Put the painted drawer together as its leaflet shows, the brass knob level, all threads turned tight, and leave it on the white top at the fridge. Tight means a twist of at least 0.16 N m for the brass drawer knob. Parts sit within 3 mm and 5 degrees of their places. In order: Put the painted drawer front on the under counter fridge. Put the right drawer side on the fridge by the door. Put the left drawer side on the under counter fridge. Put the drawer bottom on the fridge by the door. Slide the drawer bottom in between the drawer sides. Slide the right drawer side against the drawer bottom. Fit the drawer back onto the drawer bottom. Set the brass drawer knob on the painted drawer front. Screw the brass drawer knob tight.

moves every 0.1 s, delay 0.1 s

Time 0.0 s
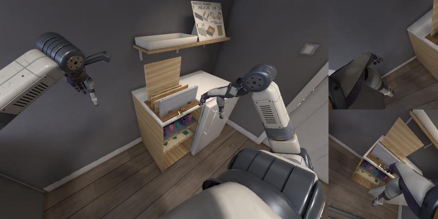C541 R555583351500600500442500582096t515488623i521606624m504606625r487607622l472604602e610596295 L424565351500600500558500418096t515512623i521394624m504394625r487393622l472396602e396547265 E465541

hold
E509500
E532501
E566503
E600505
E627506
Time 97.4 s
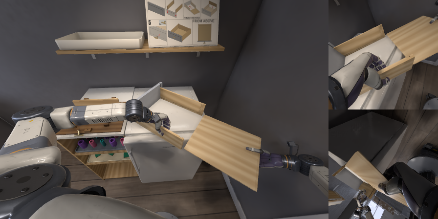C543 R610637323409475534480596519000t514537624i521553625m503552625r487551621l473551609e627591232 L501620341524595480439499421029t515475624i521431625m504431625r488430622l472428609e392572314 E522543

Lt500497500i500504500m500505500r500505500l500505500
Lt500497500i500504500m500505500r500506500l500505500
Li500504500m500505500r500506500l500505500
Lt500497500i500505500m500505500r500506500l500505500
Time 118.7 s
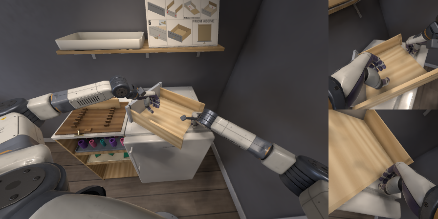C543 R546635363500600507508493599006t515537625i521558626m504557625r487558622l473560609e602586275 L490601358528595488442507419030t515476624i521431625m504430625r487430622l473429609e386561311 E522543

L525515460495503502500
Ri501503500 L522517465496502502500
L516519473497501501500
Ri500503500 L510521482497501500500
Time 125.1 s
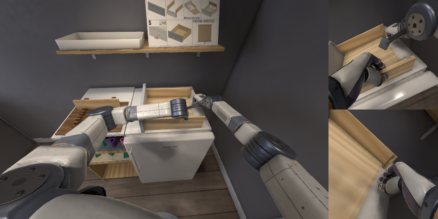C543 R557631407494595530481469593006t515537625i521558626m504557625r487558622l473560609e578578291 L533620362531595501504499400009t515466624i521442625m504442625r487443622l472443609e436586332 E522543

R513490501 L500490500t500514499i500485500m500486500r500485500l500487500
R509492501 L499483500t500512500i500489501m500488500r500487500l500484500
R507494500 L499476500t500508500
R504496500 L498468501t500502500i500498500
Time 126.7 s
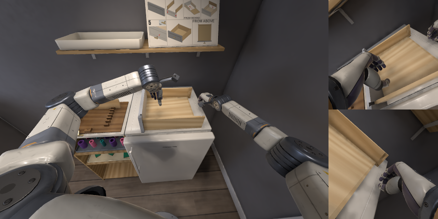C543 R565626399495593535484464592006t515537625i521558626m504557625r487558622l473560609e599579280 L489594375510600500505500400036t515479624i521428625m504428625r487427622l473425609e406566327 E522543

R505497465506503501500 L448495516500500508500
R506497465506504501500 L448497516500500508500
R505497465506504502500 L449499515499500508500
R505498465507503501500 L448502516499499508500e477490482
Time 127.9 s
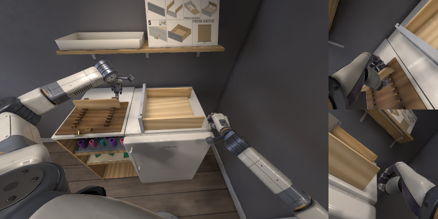C543 R567624357496576565495435576006t515537625i521558626m504557625r487558622l473560609e612609235 L424599394477597498507499400036t515479624i521428625m504428625r487427622l473425609e383559307 E522543

R486504482506500501500 L449511515500500507500
R482503490 L449511515500500508500
R481502495502500500500 L451511515500500508500
R482501498 L458510513500499507500
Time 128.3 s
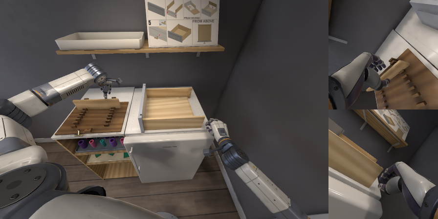C543 R561624351496571570496430571006t515537625i521558626m504557625r487558622l473560609e607616230 L403603401467594497506499400036t515479624i521428625m504428625r487427622l473425609e381558305 E522543

R485501499 L466508510500499505500
R488501500 L476505507500500504500
R492501500 L484503505
L492501503
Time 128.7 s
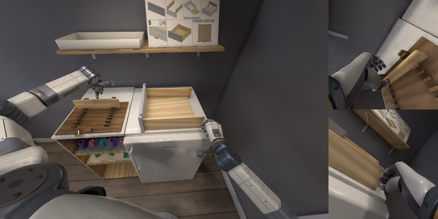C543 R555625350496571571496429570006t515537625i521558626m504557625r487558622l473560609e604618231 L390606404460592496507499400036t515479624i521428625m504428625r487427622l473425609e381559304 E522543

R499500500
hold
hold
hold
L495513499500500501500
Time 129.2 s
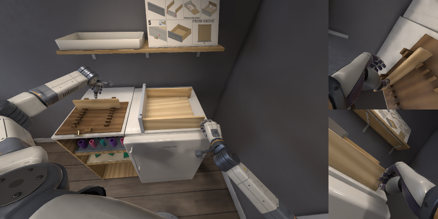C543 R555625350496571571496429570006t515537625i521558626m504557625r487558622l473560609e604618231 L388606405460592497507499400036t515479624i521428625m504428625r487427622l473425609e381559304 E522543

L489526498
L486531498
L488526498501500500500
L491522499
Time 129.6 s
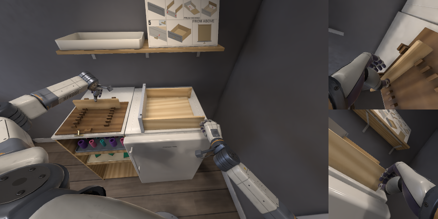C543 R555625350496571571496429570006t515537625i521558626m504557625r487558622l473560609e604618231 L384616404459591497507499400036t515479624i521428625m504428625r487427622l473425609e380560303 E522543

L493517499
L496511500
L497507500
hold
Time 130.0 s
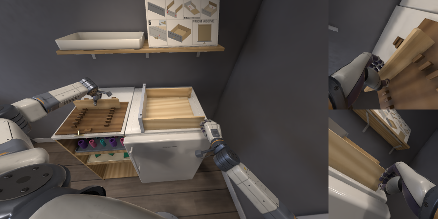C543 R555625350496571571496429570006t515537625i521558626m504557625r487558622l473560609e604618231 L382622404459591497507500400036t515479624i521428625m504428625r487427622l473425609e380561303 E522543

hold
hold
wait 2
Lt500496500i500504500m500504500r501506500l499504500
hold
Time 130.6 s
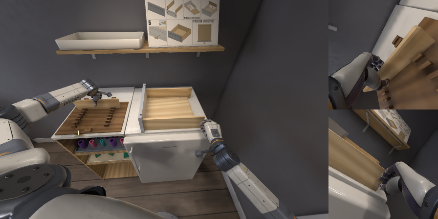C543 R555625350496571571496429570006t515537625i521558626m504557625r487558622l473560609e604618231 L382622404459591497507500400035t515479624i521429625m504428625r487428622l473426609e380561303 E522543

Lt500496500m500504500r500506500l500504500
Lt500497500i500504500m500504500r500506500l500505500
Lt500497500m500504500r500506500l500505500
Lt500497500i500504500m500504500r500506500l500505500
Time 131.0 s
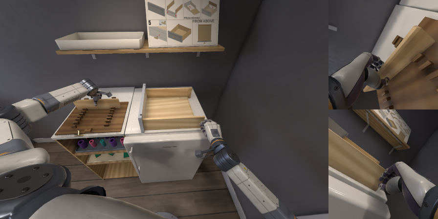C543 R555625350496571571496429570006t515537625i521558626m504557625r487558622l473560609e604618231 L382622404459591497507500400025t515474624i521434625m504434625r488437622l472432609e380561303 E522543

Lt500497500i500504500m500504500r500506500l500506500
Lt500497500i500504500m500504500r500506500l500506500
Lt500496500i500504500m500504500r500506500l500506500
Lt500502500i500504500m500505500r500506499l500506500
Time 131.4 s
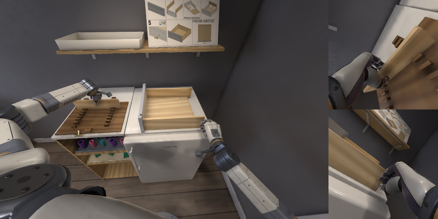C543 R555625350496571571496429570006t515537625i521558626m504557625r487558622l473560609e604618231 L382622404459591497507500400017t515470624i521438625m504439625r487444622l472439609e380561303 E522543

Li500504500m500505500r500501499l500506500
Lt500503500i500504500m500505500l500506500
Li500504500m500505500
Li500504500m500505500
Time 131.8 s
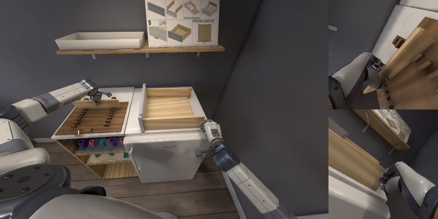C543 R555625350496571571496429570006t515537625i521558626m504557625r487558622l473560609e604618231 L382622404459591497507500400014t515473624i521443625m504445625r487445621l472446610e380561303 E522543

Li500504500m500505500
Li500505500m501500500
Lt500492499i500502499m501502499l500503500
Lt502478494i499509496m501506497r500502499
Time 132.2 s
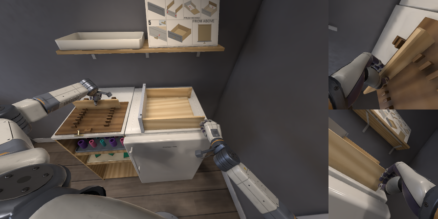C543 R555625350496571571496429570006t515537625i521558626m504557625r487558622l473560609e604618231 L382622404459591497507500400010t515472624i521447626m504447626r487445621l472447610e380561303 E522543

Lt504466487i499516492m500510495r501503499
Lt504465484i498519491m500511494r501504499
Lt504465484i496521490m501514493l500502500
Li493520490
